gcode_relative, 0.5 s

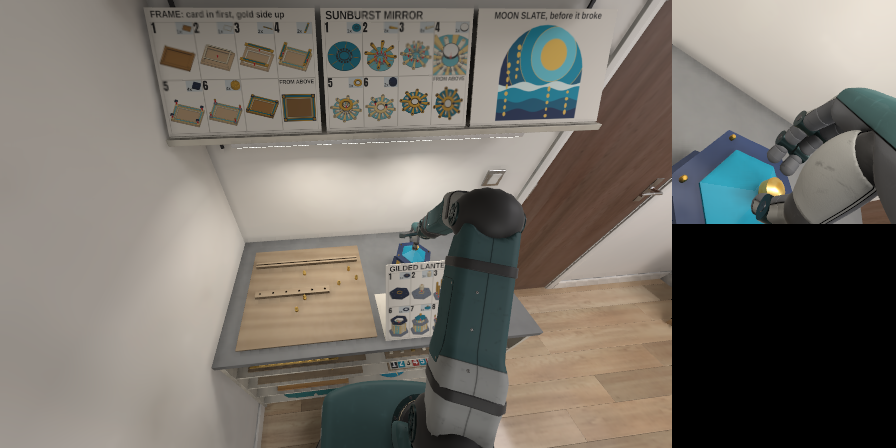R 658 -146 1015, 0 -6 -100, 98 -18 1, 28, tips 15 25 124, 24 68 125, 7 67 125. Base. Camera 23 173 1706, 74 1 -68, 1 -100 0

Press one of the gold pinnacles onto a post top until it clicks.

G91 G1 X-24.4 Y114.8 Z-10.7 A-0.4 B-2.3 C10.1 S19.3
M100 (thumb) 0.2 5.7 -0.4
M100 (index) 0.0 -3.4 -0.5
M100 (middle) 0.0 -2.9 -0.5
